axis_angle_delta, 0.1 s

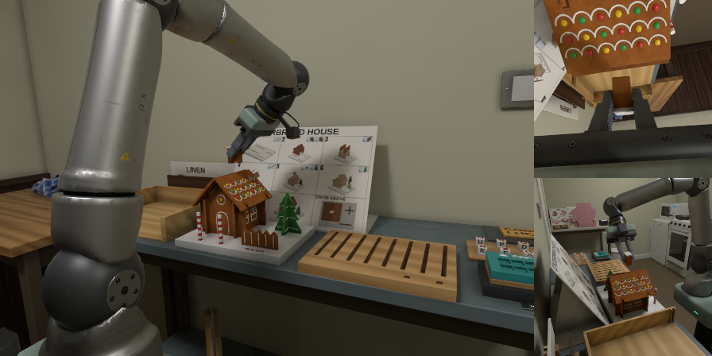R 491 73 217, -1 69 -72, -100 4 4, 23. Base. Camera -212 -390 299, 87 47 -18, 47 -88 -4

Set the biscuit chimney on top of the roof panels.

position: 0.3 1.0 -0.7; rotation: 0.76 -0.51 0.40 4.9; gripper: 1.6
base: 0.0 0.0 0.0
